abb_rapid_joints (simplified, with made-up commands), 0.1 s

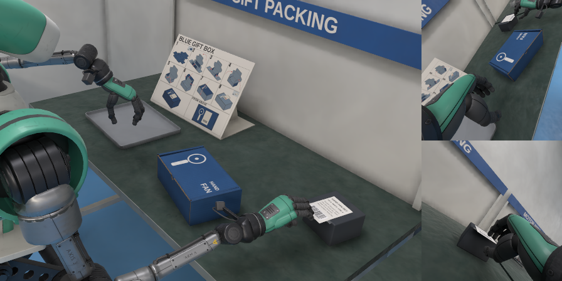R joints 12 11 8 92 -30 -9 40, 642 -361 79, 80 -18 -58, 56 -13 82, 24, tips 15 27 125, 21 66 125, 4 66 125, -13 67 122, -27 69 110. L joints 56 71 -47 126 73 -65 16, 457 194 170, 0 1 -100, -82 57 0, 46, tips 15 -17 124, 21 -77 125, 4 -77 125, -12 -77 122, -27 -80 109. Torso joints 250. Base. Camera -160 -898 817, 58 65 -49, 77 -64 6
T_ROB_R: MoveAbsJ [11.8,11.1,7.5,92.3,-29.8,-8.9,39.7], v10, fine, tool0;
T_ROB_R: g_MoveTo 24.3;
T_ROB_R: Set_thumb [14.8,27.0,124.6];
T_ROB_R: Set_index [20.7,66.2,125.2];
T_ROB_R: Set_middle [3.6,66.2,125.3];
T_ROB_R: Set_ring [-12.7,66.8,121.8];
T_ROB_R: Set_little [-27.1,68.8,109.6];
T_ROB_L: MoveAbsJ [56.2,70.9,-46.6,125.7,72.6,-65.1,15.8], v10, fine, tool0;
T_ROB_L: g_MoveTo 45.6;
T_ROB_L: Set_thumb [14.7,-16.6,124.1];
T_ROB_L: Set_index [21.1,-77.1,125.3];
T_ROB_L: Set_middle [3.7,-77.4,125.4];
T_ROB_L: Set_ring [-12.1,-77.5,121.9];
T_ROB_L: Set_little [-27.5,-79.9,109.3];
Set_torso [249.9];
Set_base [0.0,0.0,0.0];

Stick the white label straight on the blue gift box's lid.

T_ROB_R: MoveAbsJ [12.0,11.5,7.4,92.3,-29.5,-9.2,39.7], v20, fine, tool0;
T_ROB_R: g_MoveTo 24.0;
T_ROB_R: Set_thumb [14.7,27.0,124.6];
T_ROB_R: Set_index [20.6,66.0,125.4];
T_ROB_R: Set_middle [3.6,66.6,125.3];
T_ROB_R: Set_little [-27.1,68.6,109.6];
T_ROB_L: MoveAbsJ [56.2,70.9,-46.6,125.6,72.5,-65.0,15.8], v10, fine, tool0;
T_ROB_L: g_MoveTo 45.8;
T_ROB_L: Set_thumb [14.7,-16.5,124.1];
T_ROB_L: Set_index [21.1,-77.3,125.3];
T_ROB_L: Set_middle [3.6,-76.7,124.7];
T_ROB_L: Set_ring [-12.1,-77.7,122.0];
T_ROB_L: Set_little [-27.4,-80.4,109.2];
Set_base [0.1,0.0,0.0];
